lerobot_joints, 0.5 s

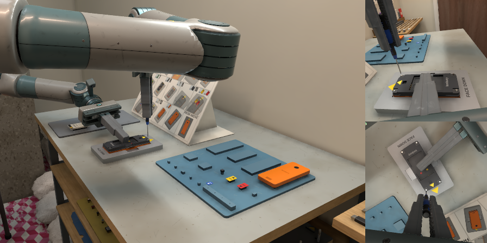R joints 81 51 -77 114 -93 98 129, 550 -273 116, 0 0 -100, 92 40 0, 12. L joints 61 16 -85 88 125 -37 109, 505 -216 40, -27 -90 -33, -96 29 0, 0. Torso joints 709. Base. Camera -183 -810 402, 82 47 -33, 50 -87 0
{"right_j1.pos": 80.7, "right_j2.pos": 51.0, "right_j3.pos": -77.1, "right_j4.pos": 114.4, "right_j5.pos": -93.3, "right_j6.pos": 97.5, "right_j7.pos": 129.2, "right_grip.pos": 9, "left_j1.pos": 60.7, "left_j2.pos": 16.0, "left_j3.pos": -85.2, "left_j4.pos": 87.8, "left_j5.pos": 125.3, "left_j6.pos": -37.1, "left_j7.pos": 108.7, "left_grip.pos": 0, "t1.pos": 709.4, "forward.pos": 0.0, "left.pos": 0.0, "turn_left.pos": 0.0}

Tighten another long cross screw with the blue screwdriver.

{"right_j1.pos": 81.5, "right_j2.pos": 50.8, "right_j3.pos": -78.0, "right_j4.pos": 114.1, "right_j5.pos": -92.8, "right_j6.pos": 97.0, "right_j7.pos": 58.0, "right_grip.pos": 0, "left_j1.pos": 60.8, "left_j2.pos": 16.0, "left_j3.pos": -85.3, "left_j4.pos": 87.8, "left_j5.pos": 125.3, "left_j6.pos": -37.1, "left_j7.pos": 108.8, "left_grip.pos": 0, "t1.pos": 709.0, "forward.pos": 0.0, "left.pos": 0.0, "turn_left.pos": 0.0}
